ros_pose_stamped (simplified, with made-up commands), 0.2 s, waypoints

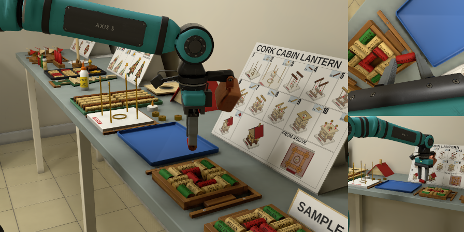R 562 -270 80, 0 1 -100, 47 88 1, 43. Camera 49 -1037 431, 49 81 -31, 86 -52 0
pose: {position: {x: 0.5621, y: -0.2697, z: 0.0798}, orientation: {x: 0.245, y: 0.970, z: 0.007, w: 0.000}}
gripper: {position: 0.0433}

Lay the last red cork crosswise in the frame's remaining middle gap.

pose: {position: {x: 0.5356, y: -0.3461, z: 0.0704}, orientation: {x: 0.073, y: 0.997, z: -0.001, w: -0.002}}
gripper: {position: 0.0403}
